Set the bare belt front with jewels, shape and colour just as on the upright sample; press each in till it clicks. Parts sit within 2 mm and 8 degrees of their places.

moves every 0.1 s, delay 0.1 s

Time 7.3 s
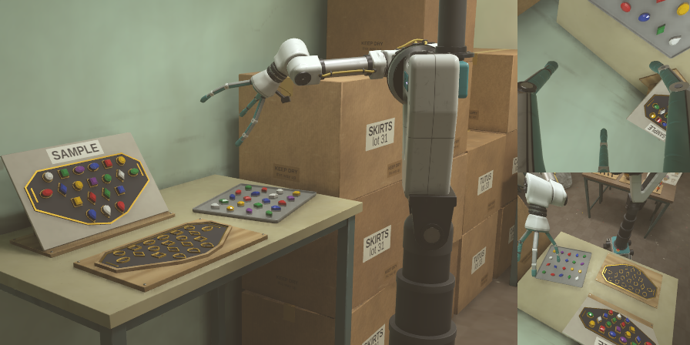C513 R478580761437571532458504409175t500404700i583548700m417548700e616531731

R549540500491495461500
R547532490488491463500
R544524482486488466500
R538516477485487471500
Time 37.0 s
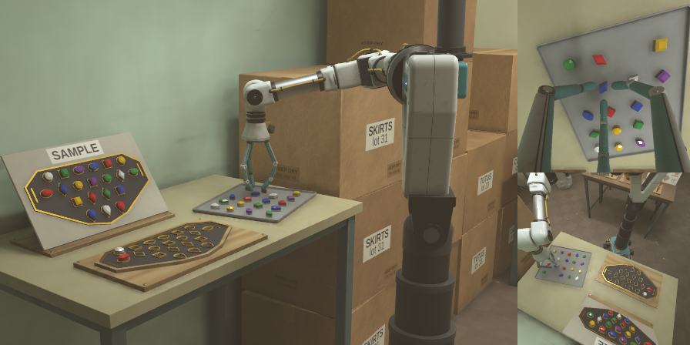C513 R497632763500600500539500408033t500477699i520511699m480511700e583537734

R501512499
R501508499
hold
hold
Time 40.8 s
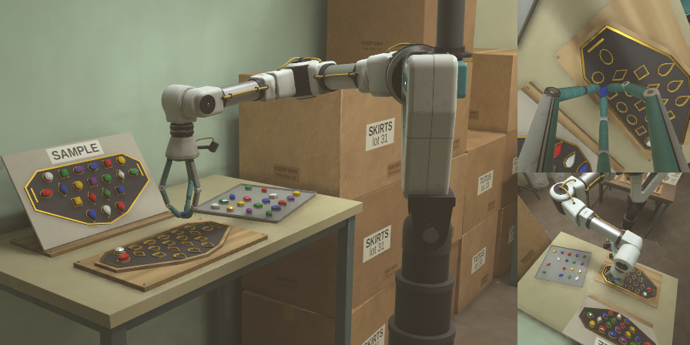C513 R449625667500600500473500404015t500485699i512507699m488507699e531542714

R463499419500516501500e447505444
R463499420500516501500
R466501427499515501500
R472506436499514500500
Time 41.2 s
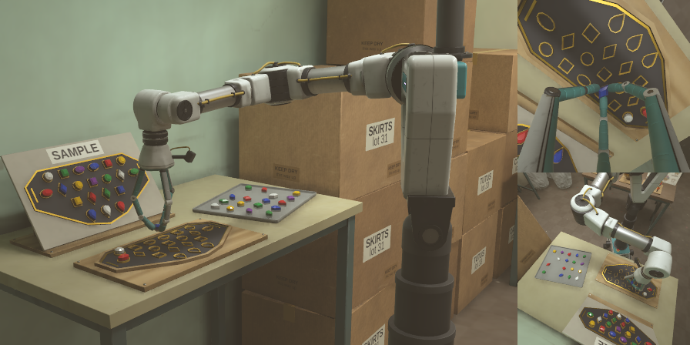C513 R437625640500600500456500410015t500485699i512507699m488507699e513544697

R480513453500513500500
R487517469500511501500
R493513483m507493497
hold
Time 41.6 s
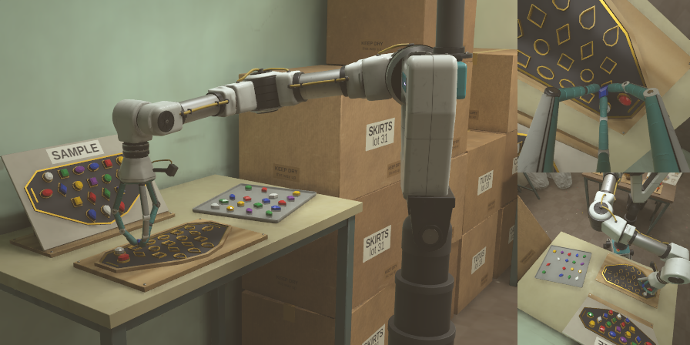C513 R430629626500600500444500417015t500485699i512507699m488507699e504547681

R500502497
hold
hold
hold
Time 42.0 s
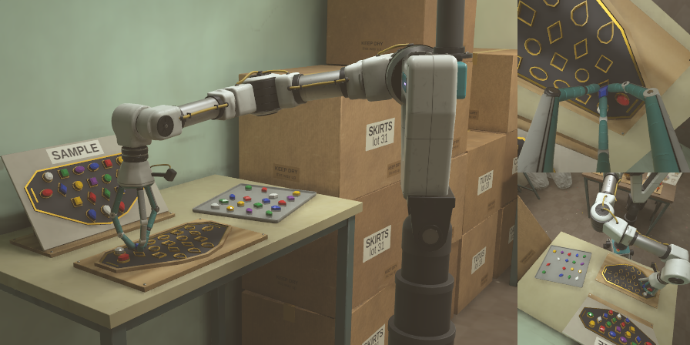C513 R429630624500600500443500418015t500485699i512507699m487506699e503549680

R501502499
R501505499500499500500
R501507499
R501507498
R501505498
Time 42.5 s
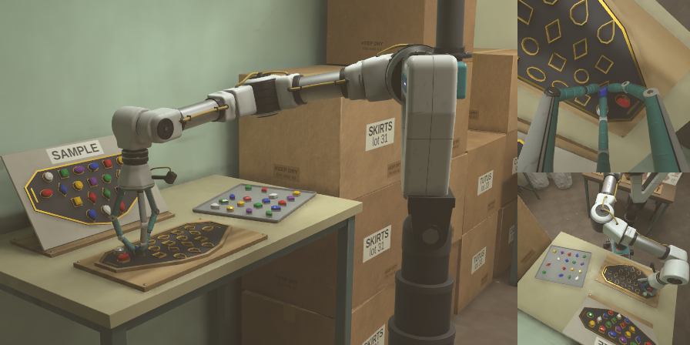C513 R429632624500600500443500418015t500485699i512507699m487506699e503549679

Ri493493497
R501501499
hold
hold
Rt500504499i497497499m504497499
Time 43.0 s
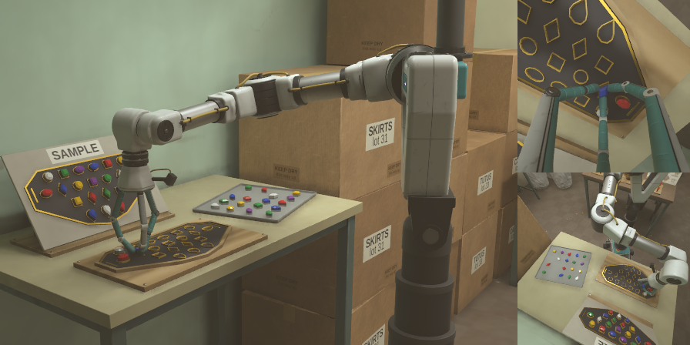C513 R429633624500600499443499418015t500485699i512506699m488506699e503550679

R501500499t500501500i499500500m500500501
R501499499t500499500i501501500m499501500
R501498499t500499500i502501500m498501500
R501492499t500498500i502501500m497501500
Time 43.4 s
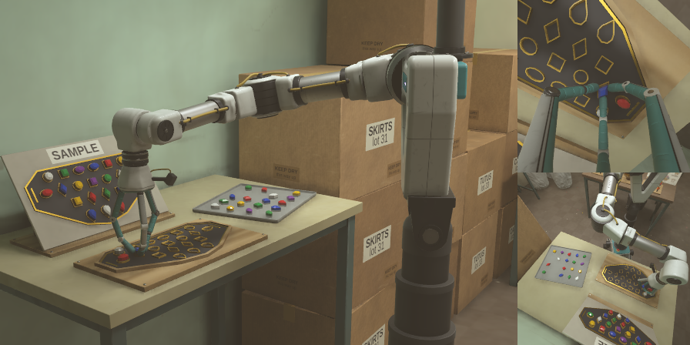C513 R429633624500600500443499418018t500483700i513508699m486507700e503550679

R503486499t500497500i502501500m497501500
R508484499t500494500i506503500m495503500
R514488498m496504500e503493509
R516493499
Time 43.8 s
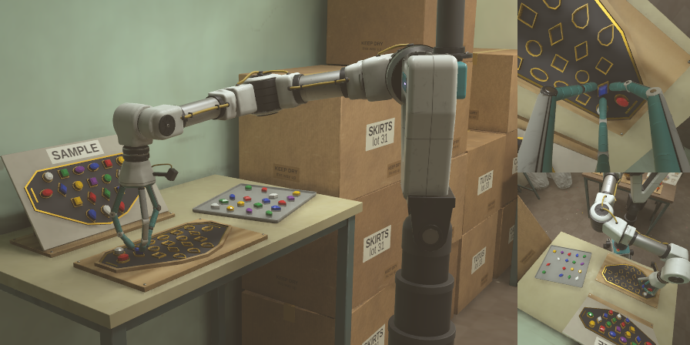C513 R430630624500600500443499418028t500478700i517510699m482509699e503549680

R516498498i501501500
R512505498
R507510499
R503512499
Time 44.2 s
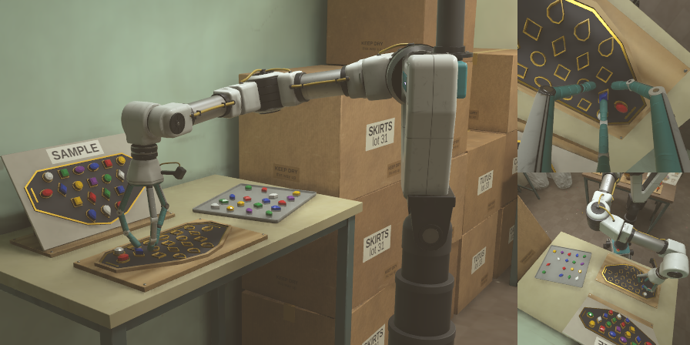C513 R435630624500600500443499418032t500477700i519511699m481511699e505548683

R502512499
R502512499
Rm498502503
Rm497503503
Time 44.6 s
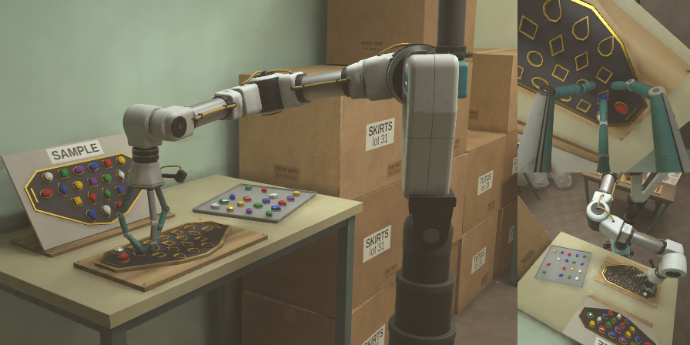C513 R434631624498600500443498418031t500477700i519511699m482509697e505549683

Rm496503504
Rm496504505
hold
R505503501m495505505
R506492505501499497500m494505505
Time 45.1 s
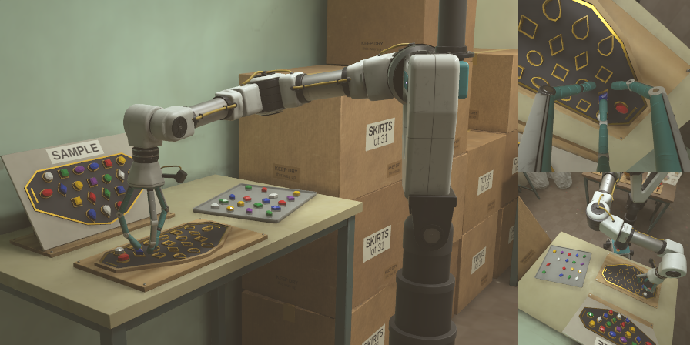C513 R434631624497600500443498418031t500477700i519511699m482509697e505549683

R512484515m494505505
R520480530500497498500
R529481546500497499500m500499500e528487546
R538487560500496500500m503497497
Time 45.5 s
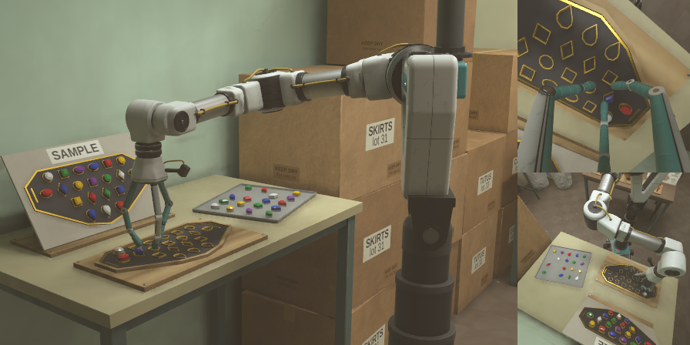C513 R437627628500600500444500417036t500477700i519511699m476515703e508547688

R542494568500496500500m504497497
R544497572500496499500
R545498573500496499500
R546499573500496499500e561492549
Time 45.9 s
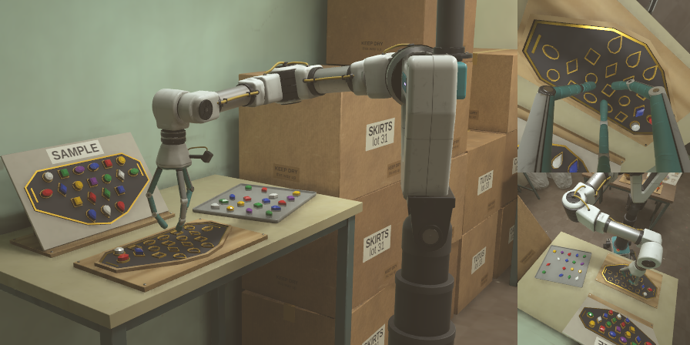C513 R450625650499600500448499415033t500477700i519511699m480512700e522545707

R546499573500496499500
R546499573501496499500
R545499573501496499500
R545499573
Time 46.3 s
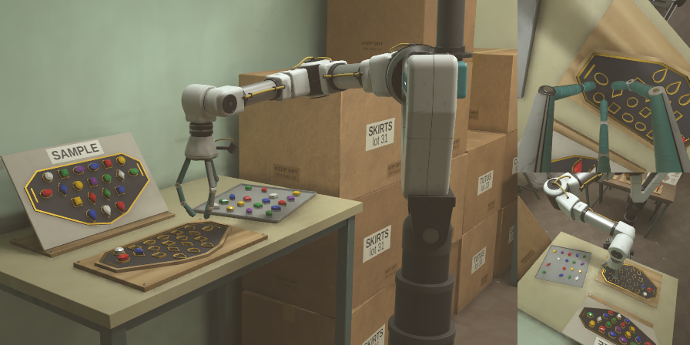C513 R465625674500600500452499412033t500477700i519511699m480512700e543542722

R545498574500497500500
R546498573500496500500
R546499574500496500500
R545499573501496500500
